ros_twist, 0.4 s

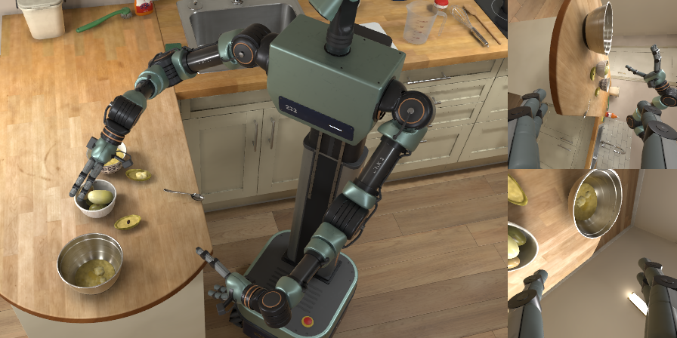R 578 -455 238, 69 -14 -70, 68 44 58, 126, tips 0 -75 146, 12 74 147, -12 74 147. L 569 -59 138, -16 -93 -34, -6 -34 94, 126, tips 0 75 145, 12 -74 147, -12 -74 147. Camera 1249 417 1495, -58 -31 -75, -52 86 5

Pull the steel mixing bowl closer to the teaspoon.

right_twist: {linear: {x: 0.021, y: 0.028, z: -0.067}, angular: {x: 0.37, y: 0.26, z: -0.31}}
right_gripper: {position: 0.126}
right_thumb: {thumb_x: 0.000, thumb_y: 0.000, thumb_z: 0.000}
right_index: {index_x: 0.000, index_y: 0.000, index_z: 0.000}
right_middle: {middle_x: 0.000, middle_y: 0.000, middle_z: 0.000}
left_twist: {linear: {x: 0.000, y: 0.000, z: 0.000}, angular: {x: 0.00, y: 0.00, z: 0.00}}
left_gripper: {position: 0.126}
left_thumb: {thumb_x: 0.000, thumb_y: 0.000, thumb_z: 0.000}
left_index: {index_x: 0.000, index_y: 0.000, index_z: 0.000}
left_middle: {middle_x: 0.000, middle_y: 0.000, middle_z: 0.000}
